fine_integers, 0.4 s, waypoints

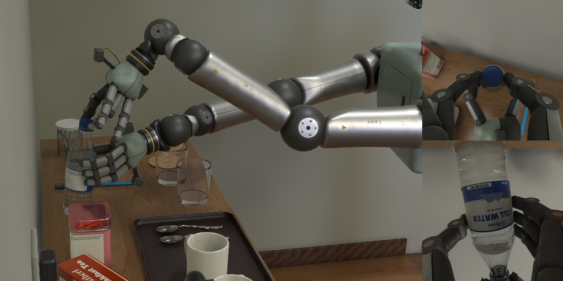R 891 203 113, 86 47 -19, -48 88 0, 52, tips 0 -38 145, 23 31 146, 0 32 146, -23 32 146. L 873 200 217, 65 24 -72, 34 -94 0, 28, tips 0 24 145, 23 -103 129, 0 -22 147, -23 -102 129. Camera 771 1621 700, -10 -93 -35, -99 10 3
89104,20283,11278,-4322,17212,3628,5204,0,-3794,14496,2303,3053,14611,0,3180,14636,-2303,3160,14631,87310,19955,21710,-27573,-4785,-11096,2826,0,2395,14518,2303,-10286,12884,0,-2202,14701,-2303,-10227,12896

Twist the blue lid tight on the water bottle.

89181,20321,11169,-4310,17195,3634,3728,0,-1694,13996,2303,2013,14348,0,1946,14399,-2303,1949,14331,87526,19911,21635,-27663,-4602,-11140,847,0,-995,12774,2303,-9421,13589,0,2428,11702,-2303,-9490,13523
